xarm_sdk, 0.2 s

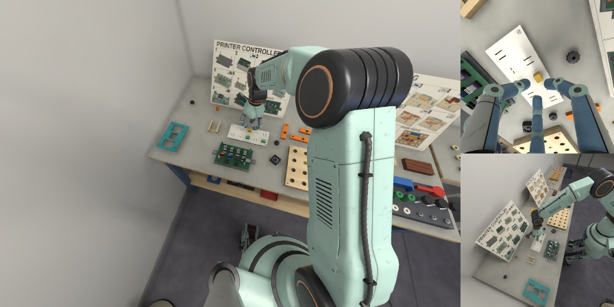R 505 260 69, -1 0 -100, 49 -87 -1, 28, tips 0 -22 146, 19 11 146, -19 11 147. Base. Camera 33 227 669, 44 13 -89, 28 -96 0
arm.set_servo_cartesian([504.7, 259.6, 68.9, -179.6, 0.2, 29.6])
arm.set_gripper_position(165)
arm.move_thumb(0.0, -21.8, 146.5)
arm.move_index(18.8, 10.6, 146.4)
arm.move_middle(-19.0, 11.2, 146.7)
base.move(0.0, 0.0, 0.0)

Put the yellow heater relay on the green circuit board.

arm.set_servo_cartesian([506.3, 260.2, 64.8, -179.8, -0.1, 29.6])
arm.move_thumb(0.0, -21.6, 147.1)
arm.move_index(19.5, 10.5, 146.8)
arm.move_middle(-19.3, 10.6, 147.2)
base.move(-0.1, 0.0, 0.0)
